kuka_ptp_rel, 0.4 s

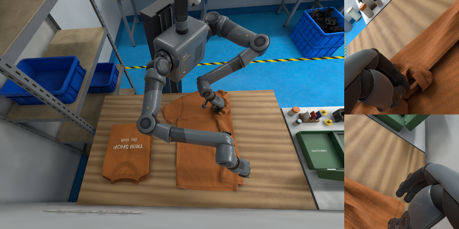R joints 43 65 -38 95 74 -62 4, 649 -295 132, -7 -3 -100, 88 47 -8, 40, tips 17 19 124, 26 75 125, 6 75 124, -15 75 121. L joints 88 24 -103 126 61 -96 162, 365 -40 38, -8 -4 -100, -79 -61 9, 0, tips 17 -52 118, 24 -56 124, 6 -59 125, -13 -52 121. Torso joints 596. Base. Camera 565 -568 957, -38 30 -87, 73 68 -8

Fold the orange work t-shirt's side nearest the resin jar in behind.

R: PTP_REL {A1 0.06, A2 0.01, A3 0.02, A4 -0.03, A5 0.06, A6 -0.06, A7 -0.02}
L: PTP_REL {A1 0.10, A2 -0.45, A3 -0.03, A4 0.41, A5 0.24, A6 -0.28, A7 0.79}
L: SET_thumb({thumb_x -0.1, thumb_y -1.4, thumb_z -0.7})
L: SET_index({index_x 0.0, index_y 1.2, index_z -0.5})
L: SET_middle({middle_x 0.0, middle_y 1.0, middle_z -0.3})
L: SET_ring({ring_x 0.2, ring_y 1.7, ring_z 0.0})
